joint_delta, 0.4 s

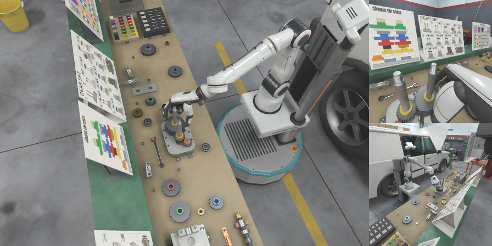R joints -14 -3 113 -45 39 82, 660 111 909, 33 34 -88, 72 -70 0, 56, tips 22 14 177, 21 118 178, 9 64 89, -14 61 79, -31 59 72. Torso joints 286. Base. Camera 824 801 2060, -15 -50 -85, -96 28 1

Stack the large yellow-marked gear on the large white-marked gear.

R499501500497501502507t499494500i500506500m500499501r500500501l501499501 B500500500
